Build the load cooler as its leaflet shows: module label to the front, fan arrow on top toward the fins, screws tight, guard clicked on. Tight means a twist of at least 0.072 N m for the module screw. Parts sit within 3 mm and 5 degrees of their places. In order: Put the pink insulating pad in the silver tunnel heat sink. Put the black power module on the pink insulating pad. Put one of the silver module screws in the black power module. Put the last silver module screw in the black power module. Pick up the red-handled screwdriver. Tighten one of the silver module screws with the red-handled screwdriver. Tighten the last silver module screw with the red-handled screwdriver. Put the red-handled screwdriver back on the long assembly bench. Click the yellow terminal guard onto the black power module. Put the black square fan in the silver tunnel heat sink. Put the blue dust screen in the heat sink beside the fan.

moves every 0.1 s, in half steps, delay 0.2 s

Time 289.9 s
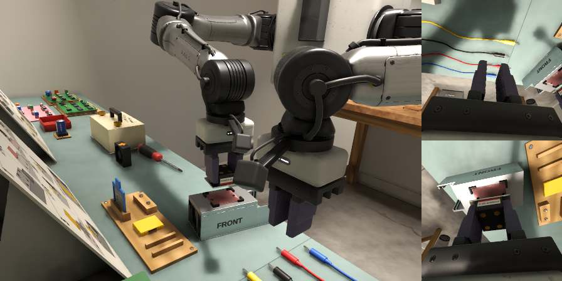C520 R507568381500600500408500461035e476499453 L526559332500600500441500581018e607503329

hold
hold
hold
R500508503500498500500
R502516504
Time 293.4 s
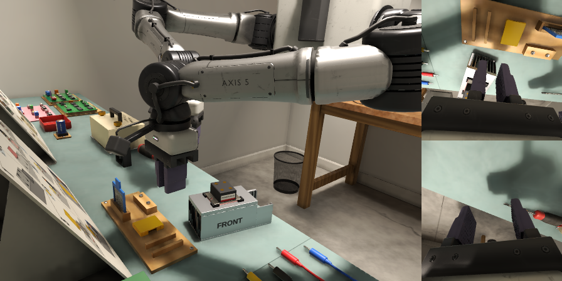C520 R481566427500600500405500533057e453491499 L479567375500600500441500581018e555510351

R455506583500538500500 L445526553
R453506582500538500500 L464536535
R457506580500536500500 L482542517
R459506574500534500500e508500579 L495544504
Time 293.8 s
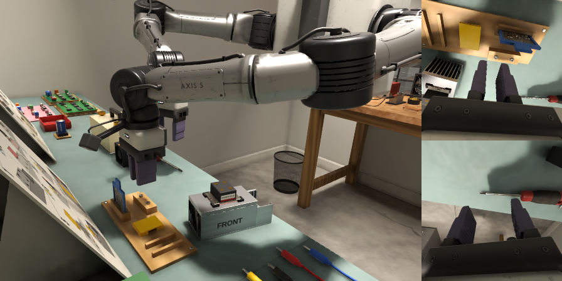C520 R471567445500600500419500558057e451492519 L466573387500600500441500581018e543514364

R467506560500528500500 L501528498
R475504544501520498500 L501510498
R488502523501512498500
R495500506502504501500
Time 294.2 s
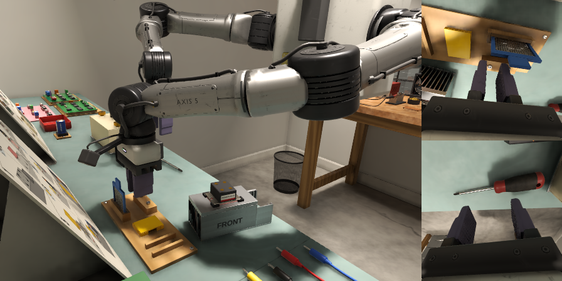C520 R464569458500600500433500574057e453492534 L465579388500600500441500581018e542517366

R500500500
hold
L500502500
L500516500
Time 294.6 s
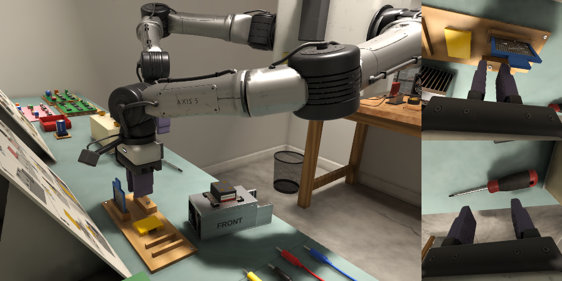C520 R463569459500600500434500575057e453492535 L465579387500600500441500581018e542517366

L501530498
L501530498
L501524498
L500520500
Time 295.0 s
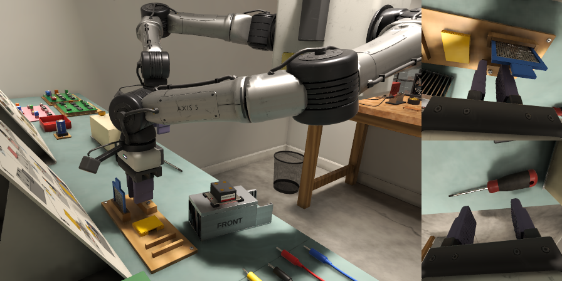C520 R463569459500600500434500575057e453492535 L466584387500600500441500581018e542520366

L500518500
L500512500
hold
hold
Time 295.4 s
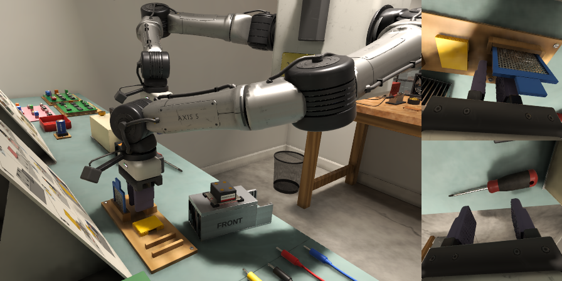C520 R463569459500600500434500575057e453492535 L466587387500600500441500581018e542522367

L500502500500500500494
hold
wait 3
L500502500500500500496
hold
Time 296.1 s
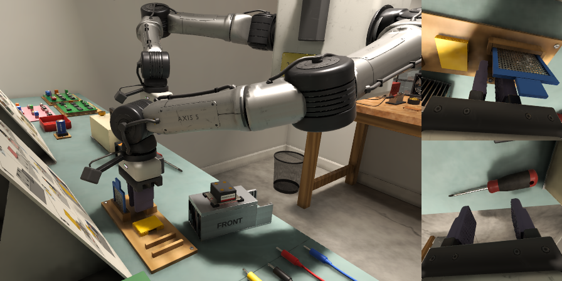C520 R463569459500600500434500575057e453492535 L466587387500600500441500581012e542522367

L500502500500500500497
hold
hold
hold
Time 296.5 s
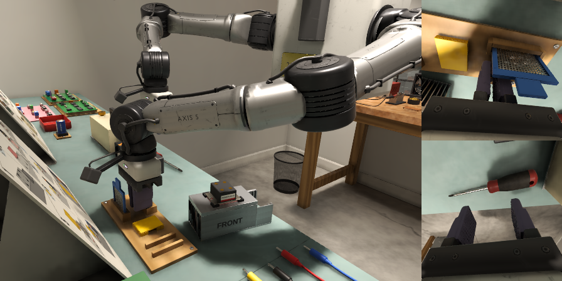C520 R463569459500600500434500575057e453492535 L465587387500600500441500581008e542522367

hold
R500500500500514500500 L503480500
R500500500500532500500 L506458499e506470482
R500500500500548500500 L522440491499504502500
R498500499498558499500 L542434484500508500500
R501500498498566499500e500500503 L564440478500512500500
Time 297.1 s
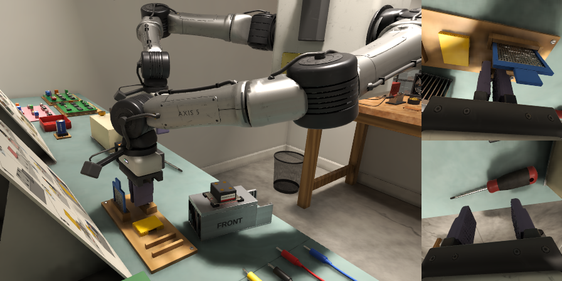C520 R463569459500600500446500584057e453493535 L466581387500600500441500581008e544517363

R503502500500568500500 L579448475500516500500
R500500500500570500500 L586454472501518498500
R500500500500570500500 L586456472501516498500
R500500500501570498500e500500497 L576464475500514497500e565474451
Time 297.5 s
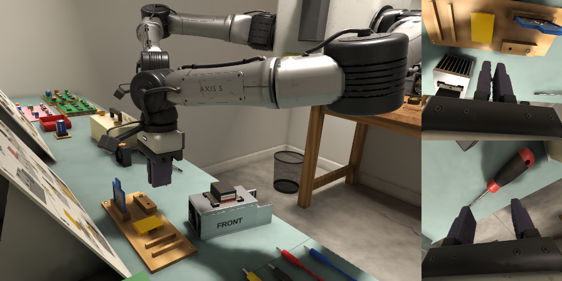C520 R463569459500600500492500600057e453493535 L481569383499600500450500586008e557510349

R500500500501570498500 L566472479498514499500e553476463
R498500499500566500500 L546492485500510500500e539488474
R499500502500560500500 L530512490501506498500
R500500503500548500500 L515528496
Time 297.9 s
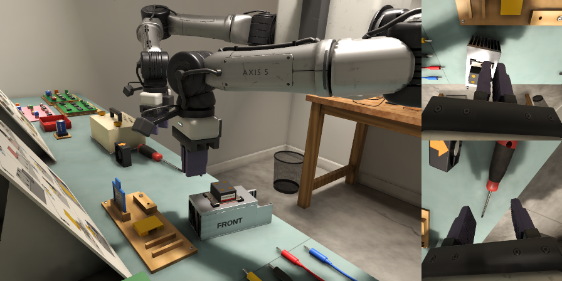C520 R463569459500600500547500588057e453494535 L497562378499600499459500591008e569506341

R500498500500534500500 L503534500
R500500500500518500500 L500526500
hold
hold
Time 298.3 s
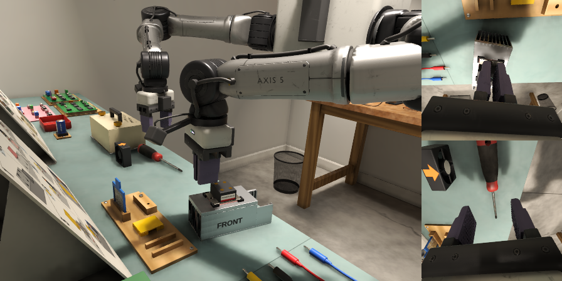C520 R463568459500600500569500573057e453495536 L499568377500600500460500592008e570509341

R500500500500500500500
L498502499
L497516500
L497530500
L499530502
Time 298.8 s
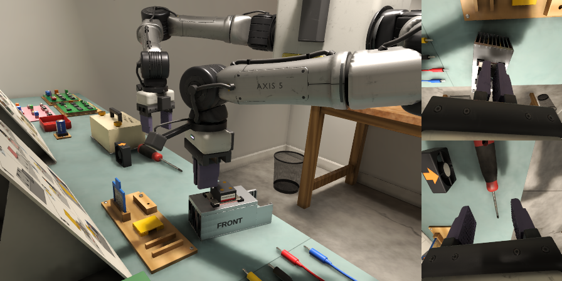C520 R463569459500600500569500572057e453495536 L498569377500600500460500592008e570510341

L499522502
hold
hold
L500500500
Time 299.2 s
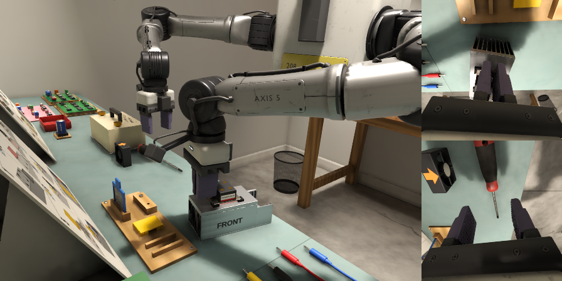C520 R463569459500600500569500572057e453495536 L498574377500600500460500592008e570513341

hold
hold
L500504500
L500508500
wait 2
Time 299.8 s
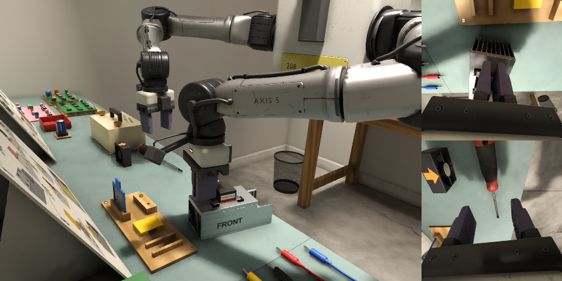C520 R463569459500600500569500572057e453495536 L498575377500600500460500592008e570513341

hold
L500500500502500501509
hold
L500500500500500500500
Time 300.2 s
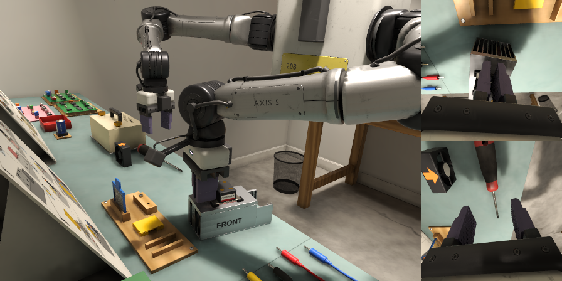C520 R463569459500600500569500572057e453495536 L498576377500600500460500592008e570513341

hold
hold
hold
hold
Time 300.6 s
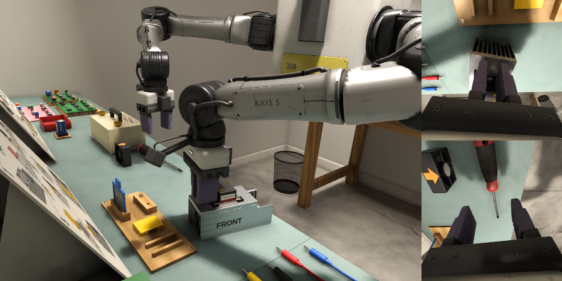C520 R463569459500600500569500572057e453495536 L498576377500600500460500592017e570513341

hold
L497478500500502500500
L495460504500506500500
L488458506500512500500
L480470513500520500500
R500500500 L473480520500528500500
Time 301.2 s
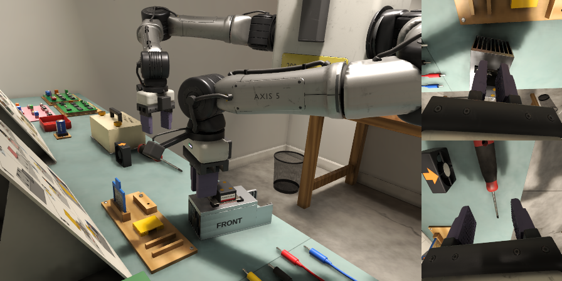C520 R463569459500600500569500572057e453495536 L497570378500600500463500593017e569510341

L467490520500534500500
L464496521500536500500e466492522
L464500521500536500500e465490524
L466502522500536500500e466498525
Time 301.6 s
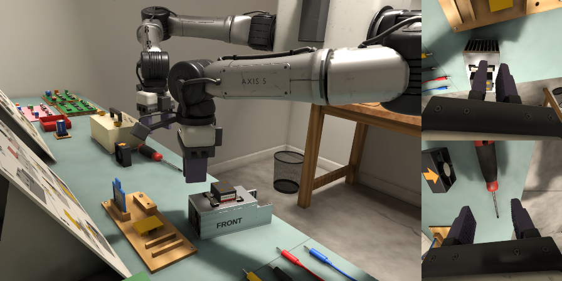C520 R463569459500600500569500572057e453495536 L491567381500600500484500599017e562509345

L466504522500536500500
L466504522500536500500
L466504522499536502500
L466504522499536502500
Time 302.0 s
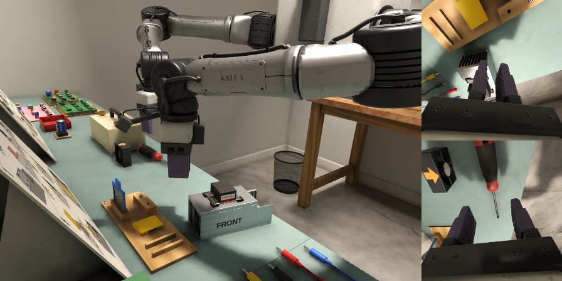C520 R463569459500600500569500572057e453494536 L483567386500600500514500599017e555509351

L466504522500536500500
L465504524500538500500
L465504524500538500500
L466504522500536500500
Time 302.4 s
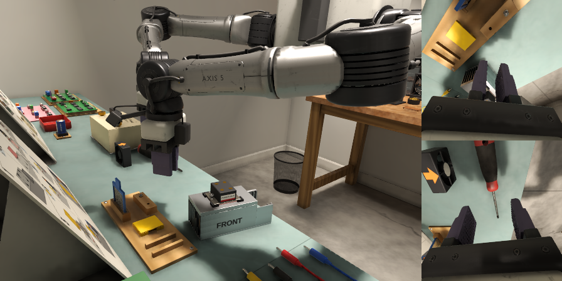C520 R463569459500600500569500572057e453494536 L476568390500600500537500593017e548510357

L464504521500536500500
L464506521499536502500e472496534
L466506522499536502500
L469508522500534500500
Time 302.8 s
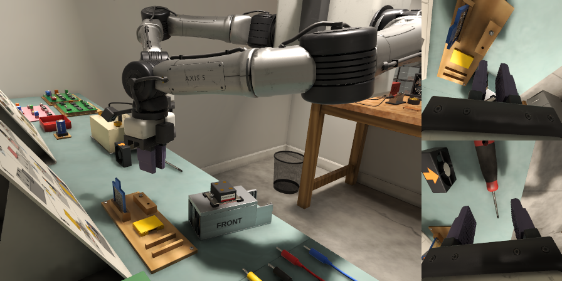C520 R463569459500600500569500572057e453494536 L469569395500600500561500579017e542510364

L471512518500530500500
L478520513502522501500
L486528509502514501500
L494536505500508500500
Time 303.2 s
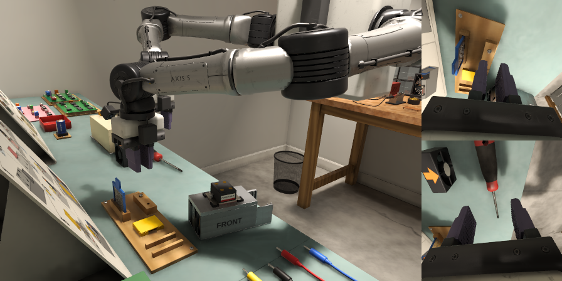C520 R463569459500600500569500572057e453495536 L462571399500600500578500563017e537512371

L499538502
L500526500
hold
hold
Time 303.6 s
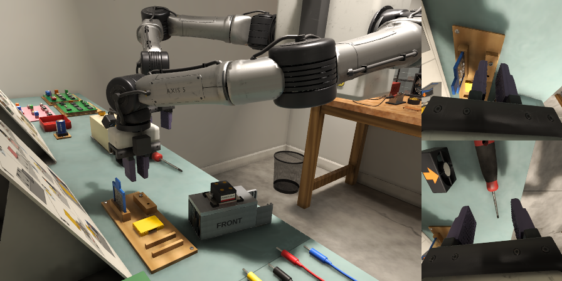C520 R463569459500600500569500572057e453495536 L461579400500600500581500559017e536516374

L500516500
L501532498500498500500
L502534501
L502524501
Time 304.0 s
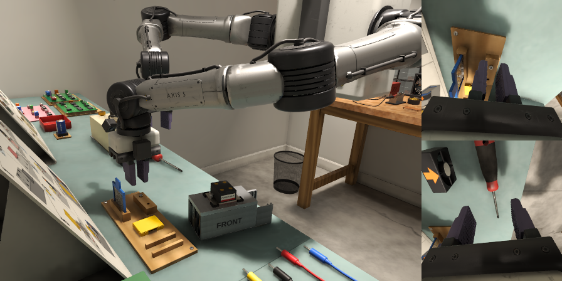C520 R463569459500600500569500572057e453495536 L461581400500600500581500559017e536518374

L500518500499500502500
L500518497
L500512500
hold
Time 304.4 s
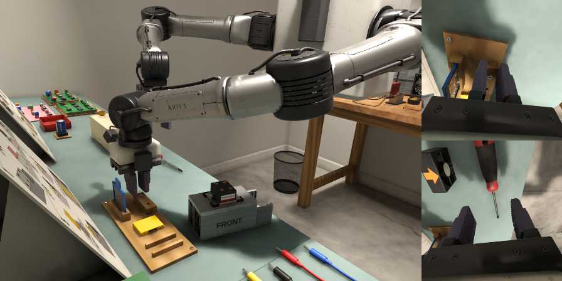C520 R463569459500600500569500572057e453495536 L461586400500600500580500559017e536521375

hold
L500500500
L500498500
hold
L500502500500500500494
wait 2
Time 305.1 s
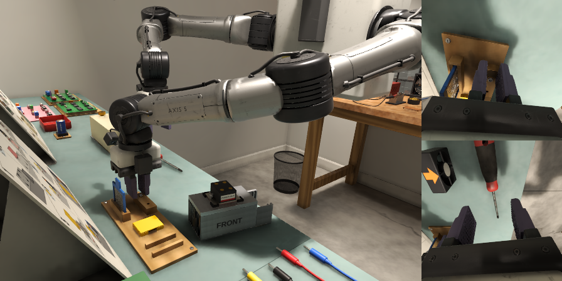C520 R463569459500600500569500572057e453495536 L461587400500600500580500559017e536521375

hold
L498502499500500500496
hold
L500502500500500500497
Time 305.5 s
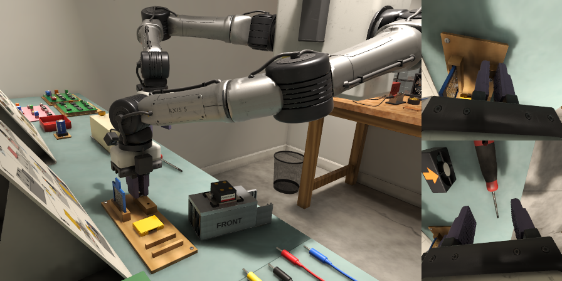C520 R463569459500600500569500572057e453495536 L461587400500600500580500559008e536521376

hold
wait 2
L502478501e500480493
L506458499500504500500
L514450495499514502500
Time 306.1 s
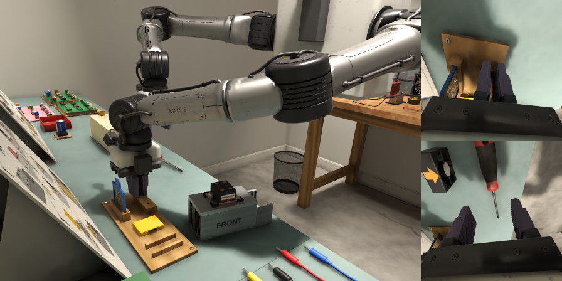C520 R463569459500600500569500572057e453494536 L461586400500600500580500559008e536520375

L523458492500522500500
L533466490500530500500
L537472490500534500500
L540480490500538500500
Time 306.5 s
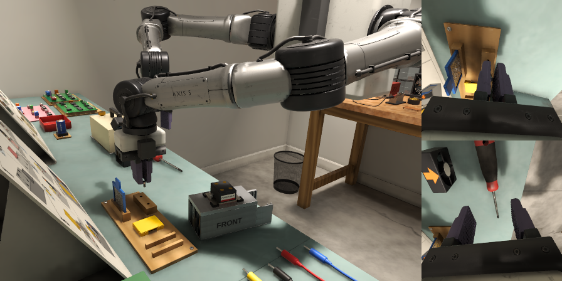C520 R463569459500600500569500572057e453494536 L466576399499600500588501547008e540514368

L538486489501538498500
L540488487501536498500
L540488487500536500500e524484468
L540488487498538499500e526482469
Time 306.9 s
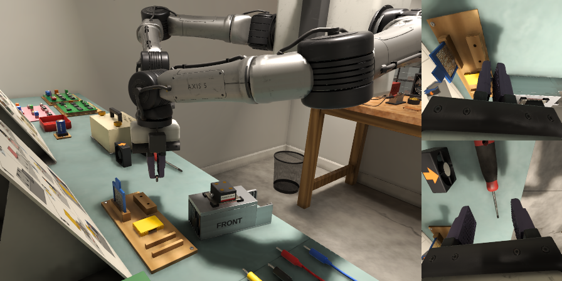C520 R463569459500600500569500572057e453494536 L474573396499600500598500521008e546512360

L540488490498538499500e527486470
L540488490501536498500e530488470
L538488489501536498500
L538490489500536500500
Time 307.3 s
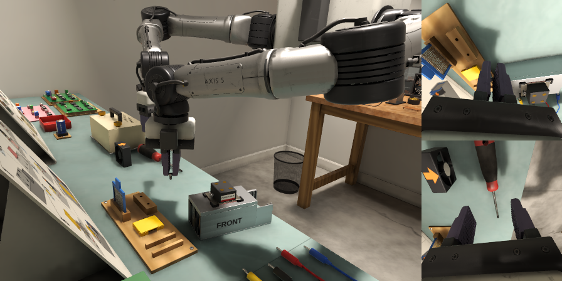C520 R463568459500600500569500572057e453494536 L484570394500600500600500490008e552508354

L538490489500536500500
L541488488500538500500
L540486487500538500500
L538488489500536500500
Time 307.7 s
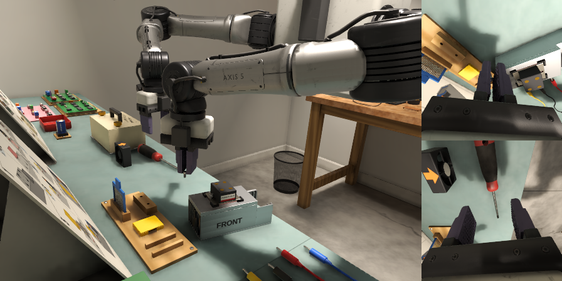C520 R463569459500600500569500572057e453494536 L491568392499600500594501466008e558506348

L538488489500536497500
L540488490500536497500
L541488488500536500500
L540490487500538500500e534482478
